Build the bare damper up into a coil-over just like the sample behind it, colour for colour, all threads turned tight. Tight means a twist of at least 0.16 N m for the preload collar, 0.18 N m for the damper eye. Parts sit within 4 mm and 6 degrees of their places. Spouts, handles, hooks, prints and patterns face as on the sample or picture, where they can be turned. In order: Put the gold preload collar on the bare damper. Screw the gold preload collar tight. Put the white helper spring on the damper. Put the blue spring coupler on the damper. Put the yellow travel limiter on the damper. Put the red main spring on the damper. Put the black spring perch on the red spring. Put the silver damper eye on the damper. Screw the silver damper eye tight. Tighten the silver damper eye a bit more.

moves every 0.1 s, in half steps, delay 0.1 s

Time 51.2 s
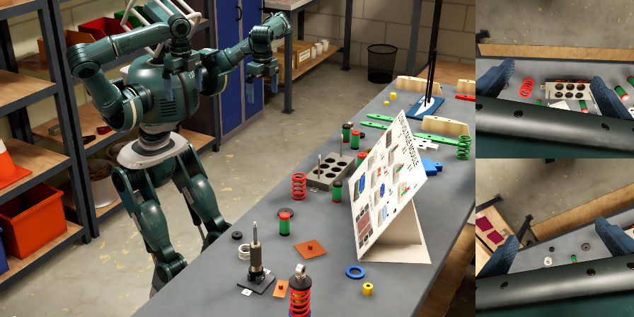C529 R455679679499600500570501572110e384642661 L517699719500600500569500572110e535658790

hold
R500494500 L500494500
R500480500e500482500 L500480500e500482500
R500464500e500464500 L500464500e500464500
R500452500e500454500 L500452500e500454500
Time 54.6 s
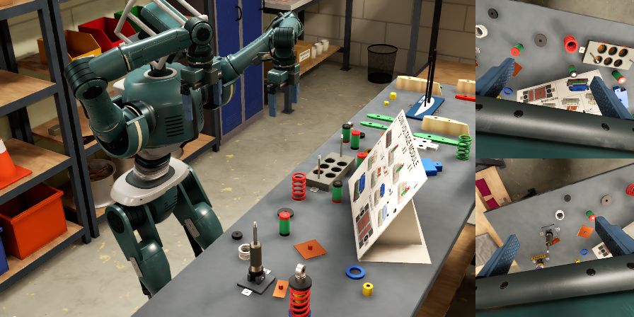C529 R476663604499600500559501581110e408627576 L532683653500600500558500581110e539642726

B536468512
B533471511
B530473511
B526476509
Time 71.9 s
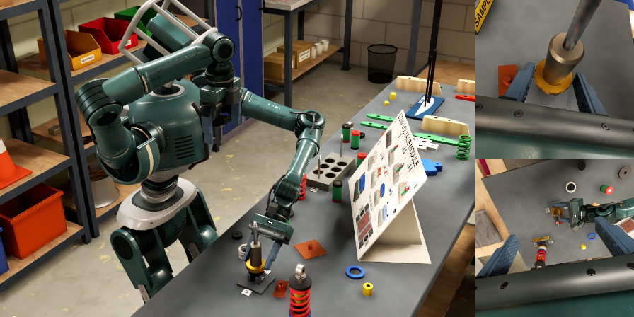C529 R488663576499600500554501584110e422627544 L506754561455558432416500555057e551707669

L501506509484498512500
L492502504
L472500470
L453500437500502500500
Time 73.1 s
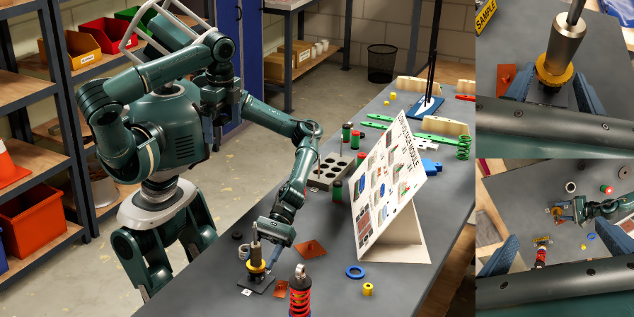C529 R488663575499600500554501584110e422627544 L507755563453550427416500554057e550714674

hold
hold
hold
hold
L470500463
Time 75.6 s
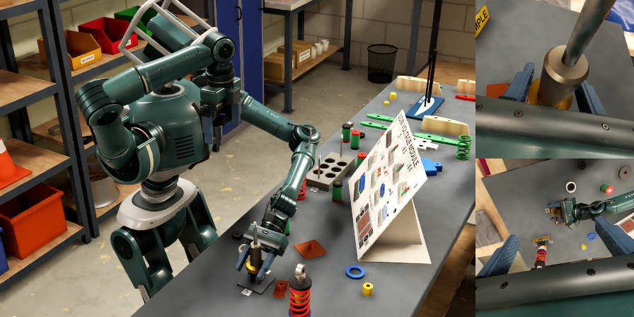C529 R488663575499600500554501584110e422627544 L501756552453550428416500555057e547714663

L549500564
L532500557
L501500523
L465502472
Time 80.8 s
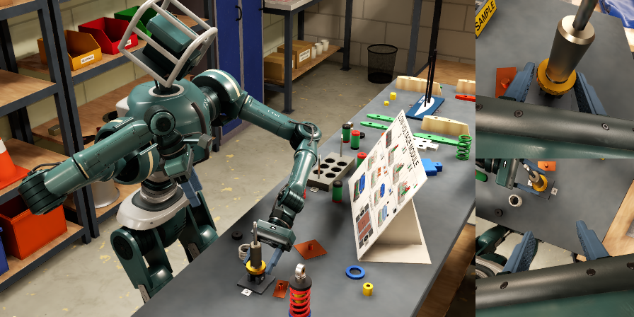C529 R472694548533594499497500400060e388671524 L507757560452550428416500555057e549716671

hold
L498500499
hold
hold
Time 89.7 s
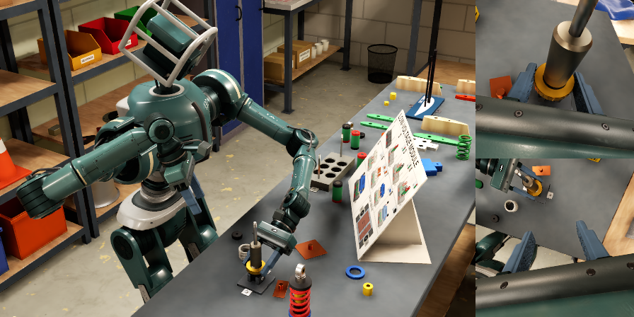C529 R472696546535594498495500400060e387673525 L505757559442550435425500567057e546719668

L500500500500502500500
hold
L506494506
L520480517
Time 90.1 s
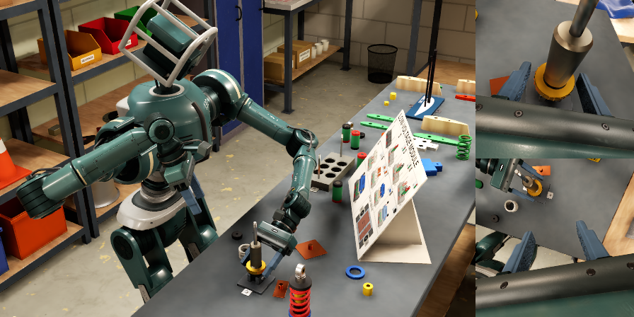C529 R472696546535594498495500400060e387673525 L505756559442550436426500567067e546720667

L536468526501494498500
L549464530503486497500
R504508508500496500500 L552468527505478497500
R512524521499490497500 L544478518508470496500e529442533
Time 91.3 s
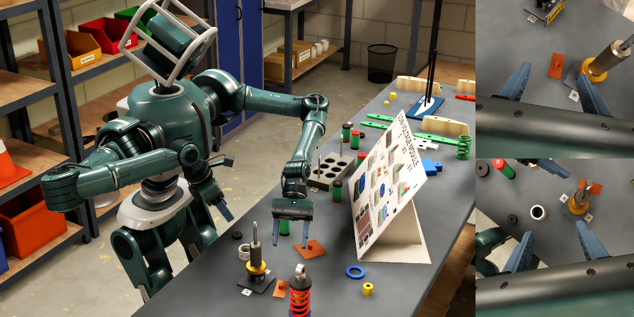C529 R489721572544589515532500405060e401668521 L530745568488562422401500515067e557695681

R542578564506470489500 L543500497510464501500e498510493
R539582556506470489500e580520492 L543500497508464501500e497504489
R532590550506470489500e572534492 L545500498508464501500
R526596542507470490500e563548495 L543502497508464501500
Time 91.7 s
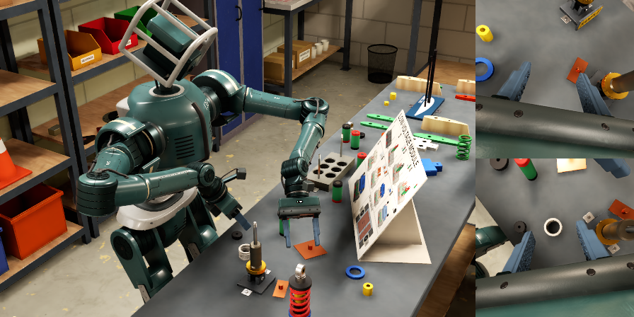C529 R499741587545584529554500416060e424671518 L541744568511567427401500485067e556698679

R520586530507474492500e549548499 L541506496508464502500
R513564517504482493500e532534500 L541508496510466503500
R508538509501488496500e517520499 L542508499510466503500
R503516503 L542508499508464502500
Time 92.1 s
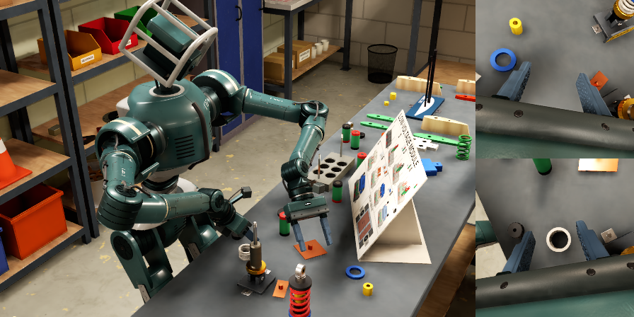C529 R501755591544581539566500425060e431678518 L549745567526572435407500463067e555699675

L540510498508464502500
L541510496507464504500
L541512496509466505500
L540514498509466505500
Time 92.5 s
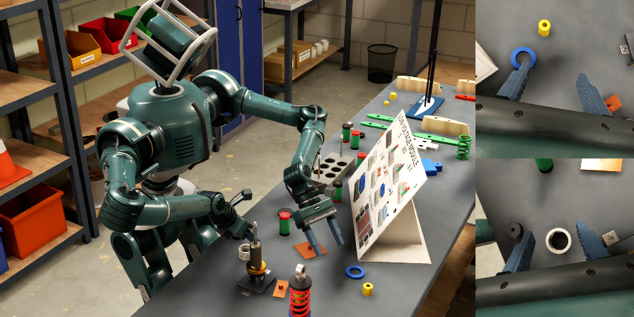C529 R502756591543581539567500426060e432680518 L558747567539576448420500440067e553699669

L540514498506464506500
L538516500504464506500
L540518500504464506500
L537518501506466506500
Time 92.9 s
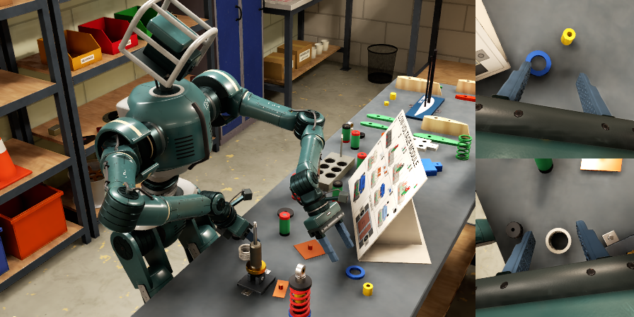C529 R502756591543581539567500426060e432680518 L567751566547580463439500421067e551700661

L537520501506466508500
L537522501504464508500
L530520503503468505500
L520514504503478505500
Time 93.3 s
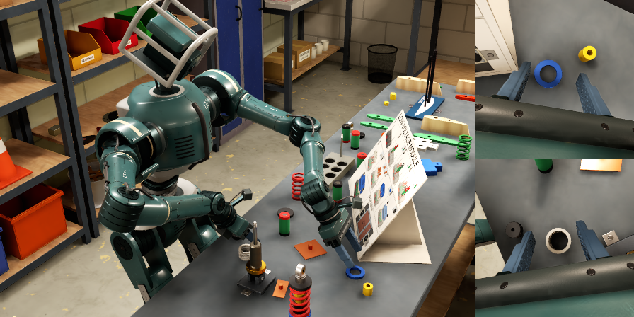C529 R502756591543581539567500426060e432680518 L575755567550584479461500408067e546702654

L512508502501488503500
L506502502
L502500501
L500500500500500500500
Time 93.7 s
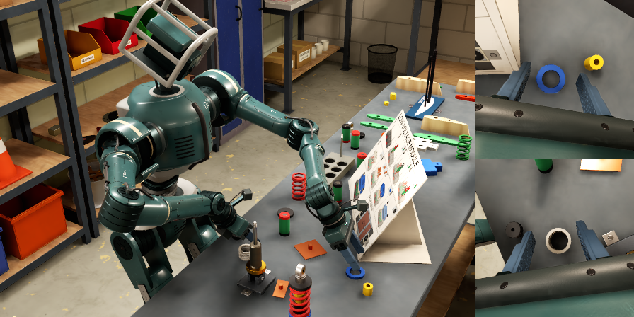C529 R502756591543581539567500426060e432680518 L577757567550585484469500405067e544703651

hold
R498510499
R495526496
R496540494
R497548497
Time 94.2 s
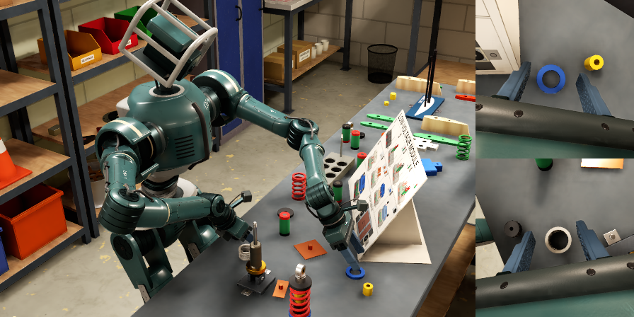C529 R501758591543581539567500426060e432681518 L577757567550585484469500405067e544703651

R498542499500500500495
R500528500
R500514500
hold
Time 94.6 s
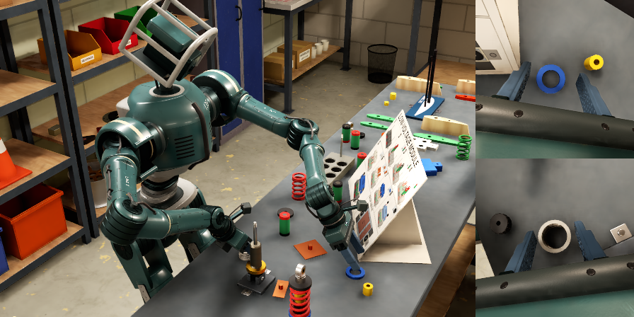C529 R501767591543581539567500426055e432688518 L577757567550585484469500405067e544703651

hold
R500500500500500500484
hold
hold
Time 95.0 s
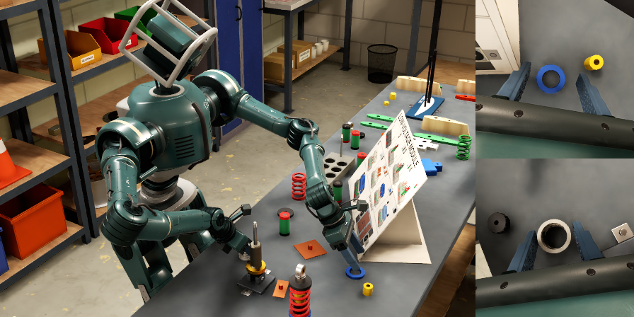C529 R501767591543581539567500426043e432688518 L577757567550585484469500405067e544703651

hold
hold
R500500500500500500496
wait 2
R501476498e498480499
R501450496500502500500e490460499 Le500498500
R502422492500506500500e480446498
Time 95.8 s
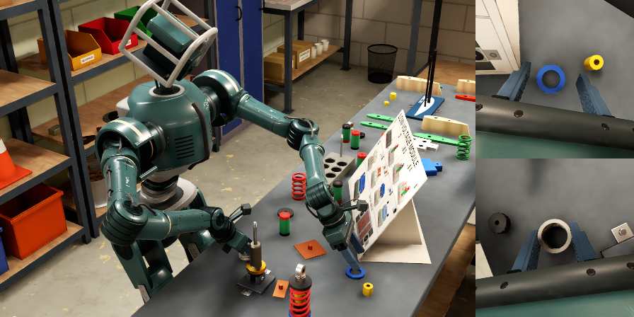C529 R501764590544581539567500426042e431684518 L577757567550585484469500405067e544702651

R502402488500510500500e468440500
R503394484500512500500e461436502
R504392482500512500500e458442506
R505394477500512500500e454450506
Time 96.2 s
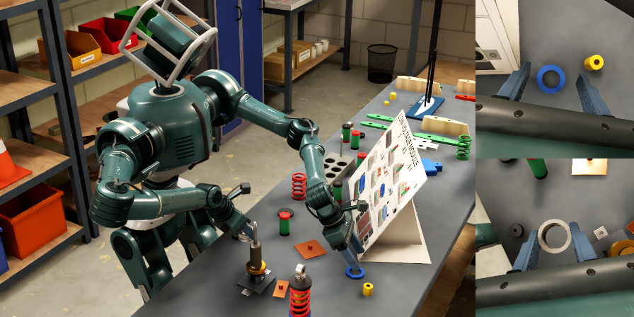C529 R501743587547581535561500421042e423671518 L577757567550585484469500405067e544702650

R508398467500512500500e450460505
R512402456500512500500e452472506
R516410444500512500500e456484505
R519432426500512500500e459494504 L500500500
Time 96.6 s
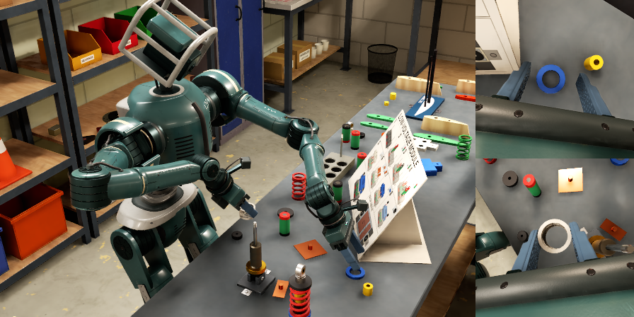C529 R503723581549581531554500416042e416666519 L577757567550585484469500405067e544702650

R522454412501512498500
R518480424500510500500
R512500449500508500500
R508506475
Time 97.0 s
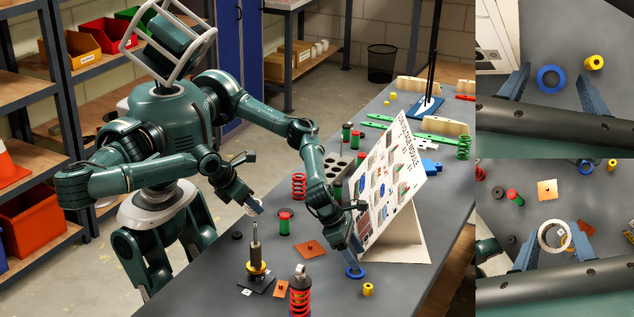C529 R507713564552581528547500412042e409666520 L577757567550585484469500405067e544702651

hold
hold
hold
hold
R496520499 L500516500
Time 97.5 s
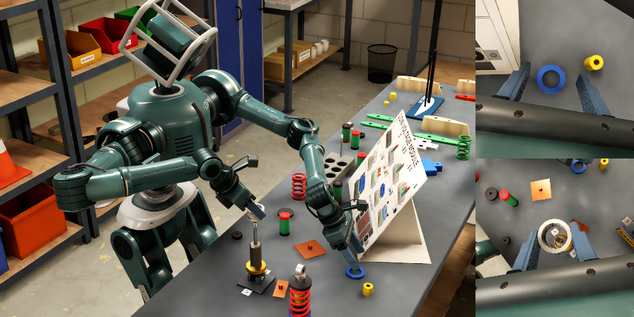C529 R508713561553581527545500411042e408667520 L577757567550585484469500405067e544702651

R493542496 L500530500
R495564496 L498542499
R499576497 L498540499500500500496
R500580500e512518495 L500532500
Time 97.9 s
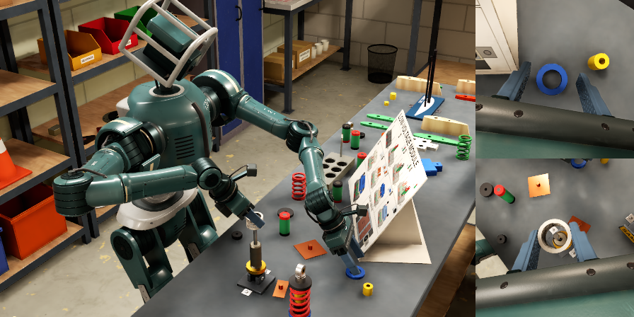C529 R507721561553581527545500411042e408670519 L577762567550585484469500405067e543705650

R500576500e514514496 L500518500
R500576500e516518495 L499510502
R501578498e518522495
R501568498
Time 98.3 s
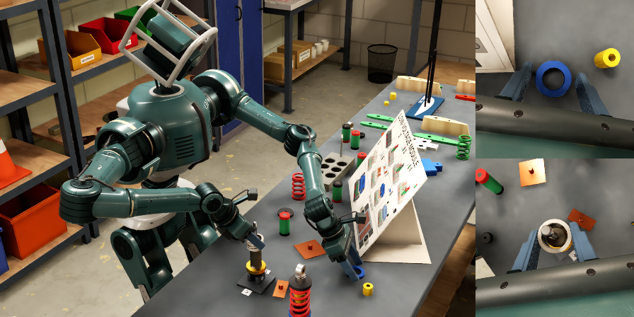C529 R507741561552581527546500411042e412675518 L577767568550585484469500405063e542707650

R500556500
R500538500e508520496
R500524500e503520497
R501512498e498512499
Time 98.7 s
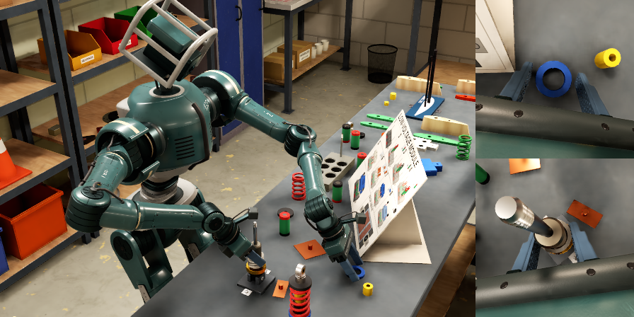C529 R507752561552581527546500411042e414680517 L577767568550585484469500405063e542707650

Le502500501
R498504499e498502499
L503498499500500500485
hold
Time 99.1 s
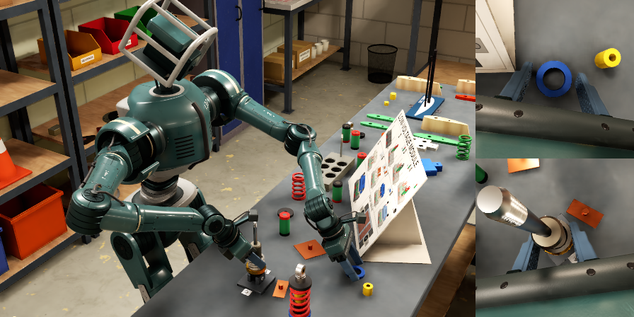C529 R507752561553581527546500411042e414680517 L577767568550585484469500405063e542706649

hold
hold
hold
hold
R498504499499500502516 L500500500500500500496
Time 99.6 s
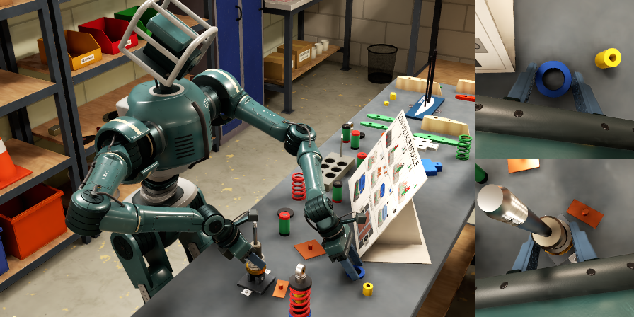C529 R507752561553581527546500411042e414680517 L577767568550585484469500405051e542706649

hold
hold
hold
hold
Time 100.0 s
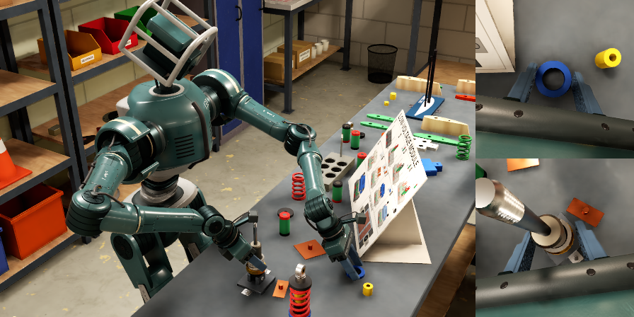C529 R507753561552581527546500411058e414680517 L577767568550585484469500405051e542706650

hold
R494492494 L494488500
R480480485 L484470503500502500500
R466462468500504500500 L470444507500508500500
R460446447500512500500 L456422511500518500500
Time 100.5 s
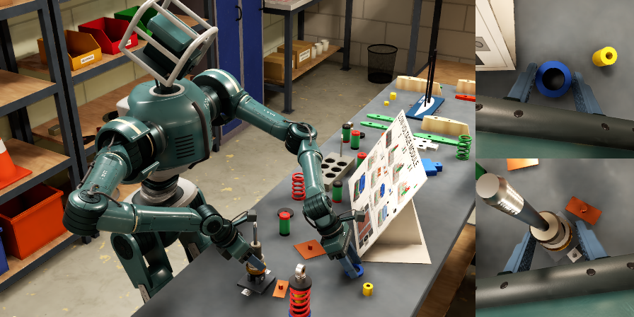C529 R505751559552581527546500411058e410680517 L576764568550585483468500405051e543705650

R467438426500518500483 L446408510500526500500
R482442412500526500500 L441404508500528500500
R501450406499530502500 L440408504500528500500
R515454400499532502500 L437410501502528501500
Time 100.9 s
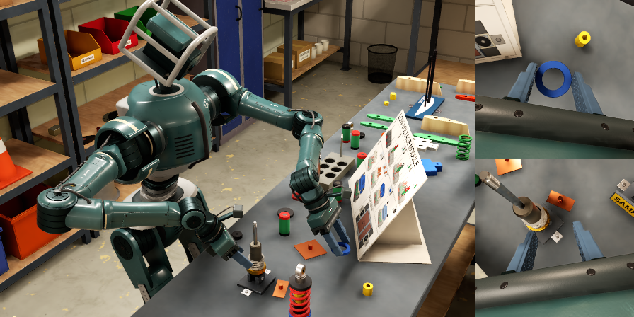C529 R499737542556581518531500405043e394680521 L563743570547584474451500413051e550695658

R522458398500532500500 L432414495502528501500
R526462399500532500500 L427418491500528500500
R526460399499532502500 L418424486499528502500
R526458399499532502500e529474495 L412432480499528502500
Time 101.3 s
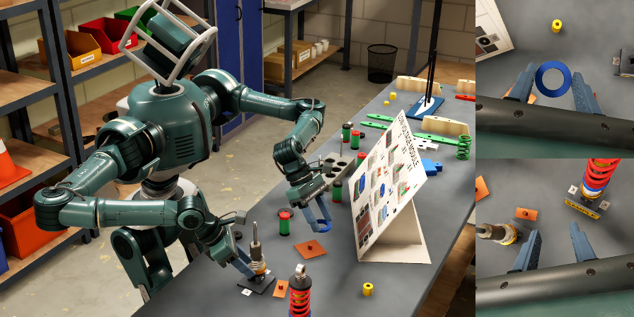C529 R503728520558581504507500400041e397678520 L548725569540584465434500425051e550687657

R520464412500528500500 L405446476502528501500
R511472434500520500500 L397458473500528500500
R503484463500512500500 L393472474500528500500
R500492485 L392486476500528500500
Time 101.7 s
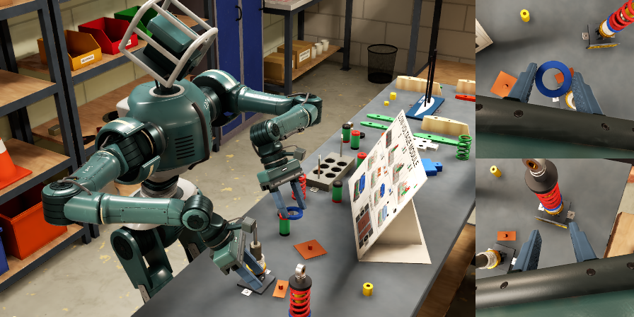C529 R507722505557582495491501400041e400675520 L530715564533585458421500438051e547683651

L405496482500524500500
L428500488500518500500
L458502493499510502500
hold
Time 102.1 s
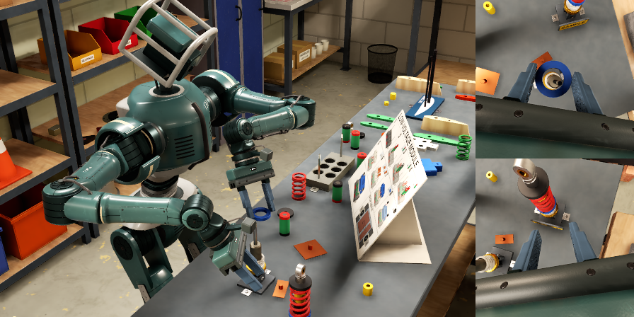C529 R507721503557582494488500401041e401675520 L509713560525585453411501454051e541681642

hold
L502500501500500500500
hold
L500510500
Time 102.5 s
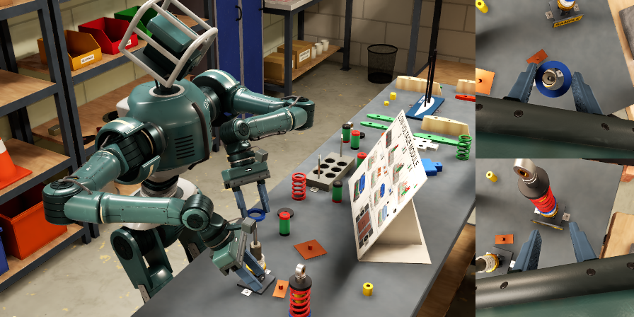C529 R507721503557582493488500401041e401675520 L508713559524585453411500455051e541681642

L500530500
L500552500
L500568500
L498570499
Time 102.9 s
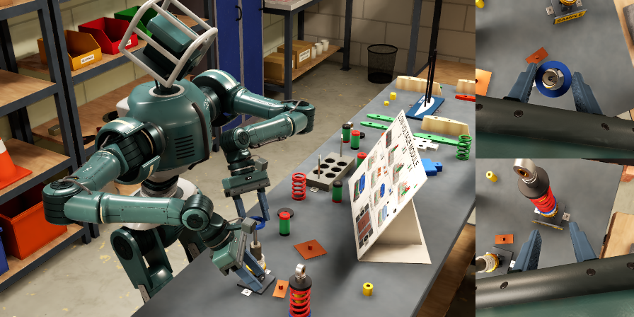C529 R507721503557582493488500401041e401675520 L508723559524585453411500454051e541687643

L498562499
L500554500
L500546500
L499546502
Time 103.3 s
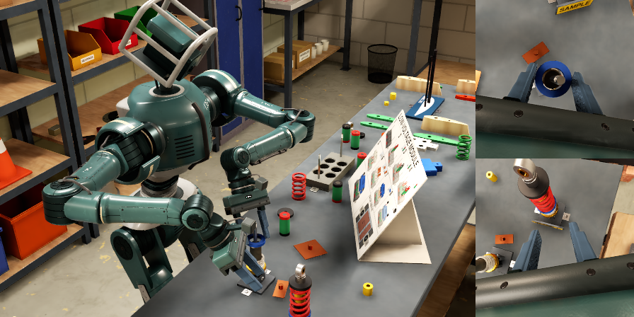C529 R507721503557582493488500401041e401675520 L508734559524585453411500454051e541692643

L500548500
L500546500
L500534500
L500520500
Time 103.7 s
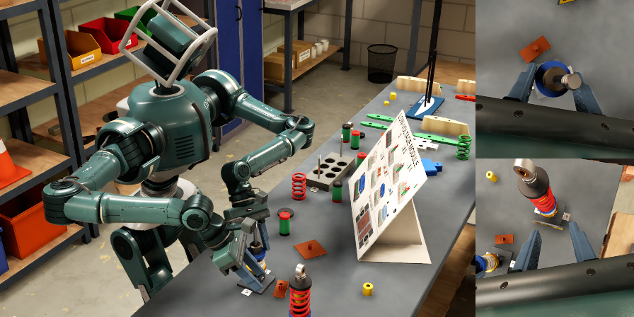C529 R507721503557582493488500401041e401675520 L508744559524585453411500454051e541697644

L500508500
hold
hold
L499502502500500500516
hold
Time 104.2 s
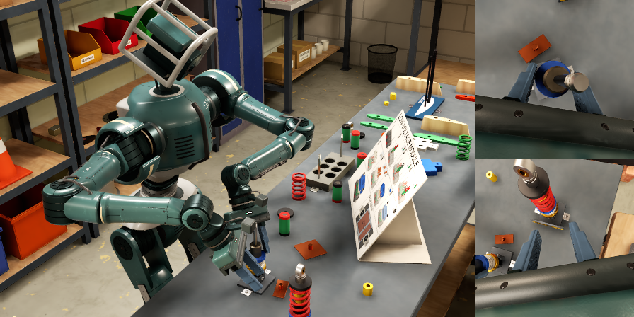C529 R507721503557582493488500401041e401675520 L508745559524585453411500454052e541698644

L500502500
hold
hold
hold
R506492506 L496496511
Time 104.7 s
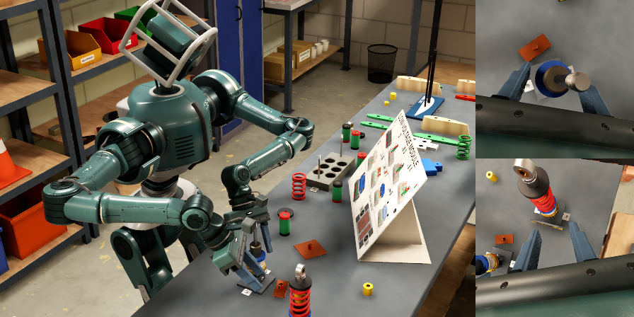C529 R507721503557582493488500401041e401675520 L508746559524585453411500454067e541698644

R517478518500496500500 L492492533
R533468542499494497500 L498484560500504500500
R544472571499492496500 L511478583502508501500e545482563
R553486590500490494500 L530476596504514501497e554474587
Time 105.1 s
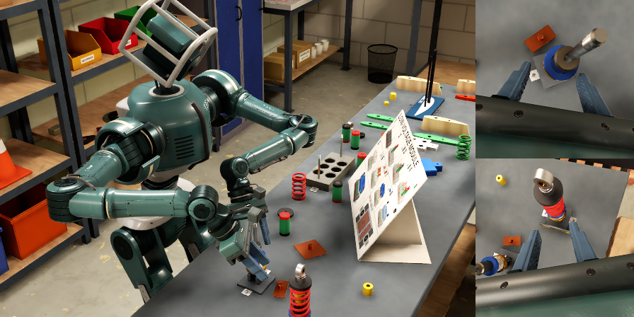C529 R512716509558581495491500400041e403673519 L507743568523585452410500456067e544698648

R556506594500490494500 L547478597506520502500
R560524587500490494500 L559480592508522502500
R565538578500490494500e568488499 L562484587508524502500
R571548567500490494500 L564484588508524502500
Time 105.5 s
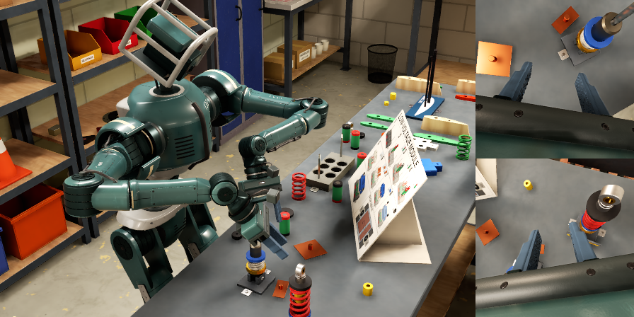C529 R524718528562578499499500400041e413670519 L517739589515587453405500470064e554693669

R575554555500490494500 L564486590506522502500
R579558542502490494500 L561488593506522502500
R584560531502492494500 L555492596506524502500
R588558522500492494500 L549494597506524500500
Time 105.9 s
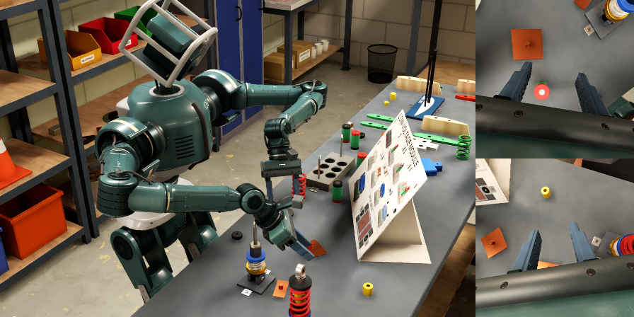C529 R541731540565576504506500400041e431671519 L530736609506589455401500486064e557690698

R588558514500490494500e588530522 L544498600506524500500
R590560508500490494500 L538500603509524499500
R591560504500492494500 L531504607509524499500
R593560505500492494500 L525510611506524500500
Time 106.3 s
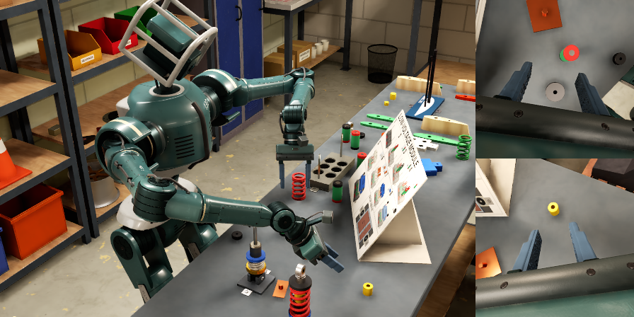C529 R560744544568573510514500401041e450677524 L538735630498591459400500504064e550688724

R592556507499490491500 L521514610506524500500
R579548509498492493500 L520520609507524498500
R556536508499496496500 L520526609507524498500
R532520506501498498500 L516526593507520498500
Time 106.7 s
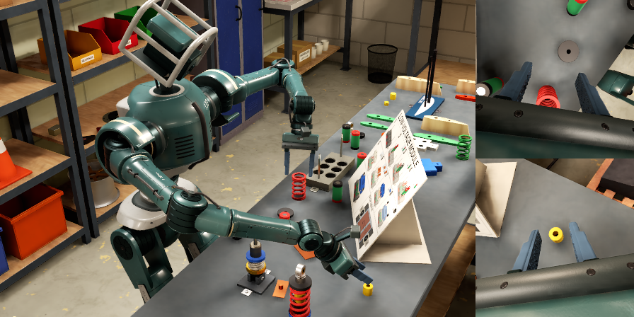C529 R579756547570570514520500402041e468694535 L543740657491593464403500524064e531686749

R513508500 L514522568505516497500
R503502497 L509516537503510499500
hold
L501502503
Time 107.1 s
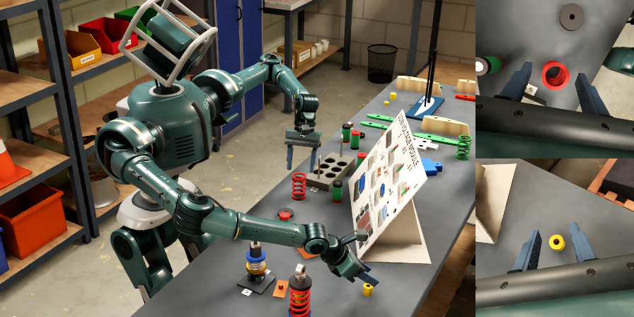C529 R580757547570570515520500402041e469696537 L545743667489594467405500531064e525685754

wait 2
R499512504
R496528505
R496540505
R499540502500500500495
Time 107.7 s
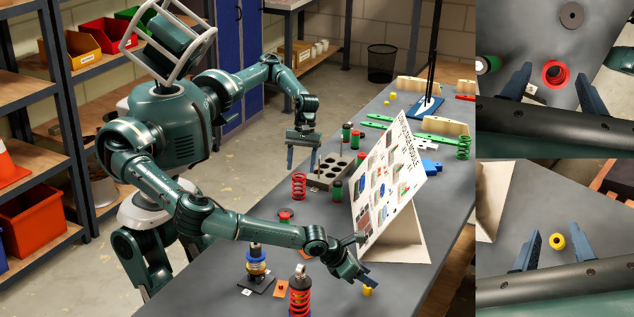C529 R580760548570570515520500402041e469698537 L545743667489594467405500531064e525685754

R502530501
R500518500
R500508500
hold
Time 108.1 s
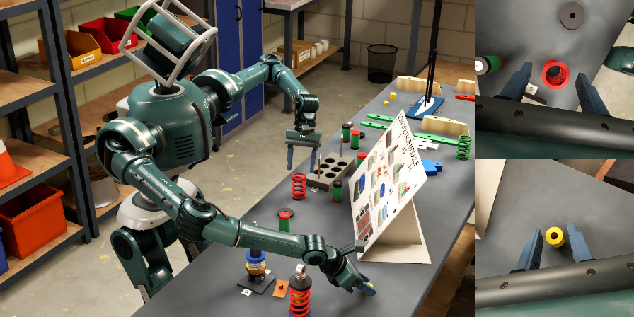C529 R580766548570570515521500402036e470702539 L545743667489594467405500531064e525685754

R500500500
R500500500500500500485
hold
hold
